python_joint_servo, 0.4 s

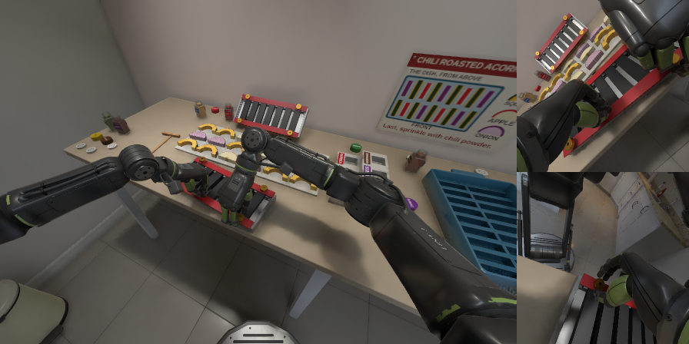R joints 70 7 -70 74 103 -94 -77, 402 53 46, -1 -1 -100, -80 60 0, 24, tips 16 28 124, 23 67 125, 6 67 125, -10 40 65, -21 39 59. L joints 70 58 -76 110 71 -53 12, 490 186 43, 1 -1 -100, -76 65 -2, 0, tips 15 -44 123, 24 -49 125, 6 -49 124, -10 -43 56, -21 -41 51. Torso joints 419. Base. Head 0 44. Camera 103 1 512, 72 0 -69, 0 -100 0
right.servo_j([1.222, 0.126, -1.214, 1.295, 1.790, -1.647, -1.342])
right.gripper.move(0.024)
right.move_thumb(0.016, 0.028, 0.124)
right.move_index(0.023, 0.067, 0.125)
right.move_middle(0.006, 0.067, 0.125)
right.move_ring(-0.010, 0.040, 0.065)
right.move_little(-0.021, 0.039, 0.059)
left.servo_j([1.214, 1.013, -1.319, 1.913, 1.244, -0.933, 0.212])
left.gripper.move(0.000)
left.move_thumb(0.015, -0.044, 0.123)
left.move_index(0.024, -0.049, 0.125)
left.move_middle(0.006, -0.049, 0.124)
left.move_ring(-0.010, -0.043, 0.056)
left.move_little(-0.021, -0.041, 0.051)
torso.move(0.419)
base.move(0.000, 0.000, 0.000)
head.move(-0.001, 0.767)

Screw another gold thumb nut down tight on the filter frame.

right.servo_j([1.220, 0.122, -1.215, 1.288, 1.788, -1.646, -1.347])
right.move_thumb(0.015, 0.025, 0.124)
right.move_index(0.023, 0.067, 0.126)
right.move_middle(0.006, 0.061, 0.126)
right.move_ring(-0.010, 0.040, 0.066)
right.move_little(-0.021, 0.039, 0.060)
left.servo_j([1.196, 1.009, -1.336, 1.903, 1.231, -0.929, 0.209])
left.move_thumb(0.017, -0.055, 0.119)
left.move_index(0.021, -0.043, 0.123)
left.move_middle(0.006, -0.043, 0.122)
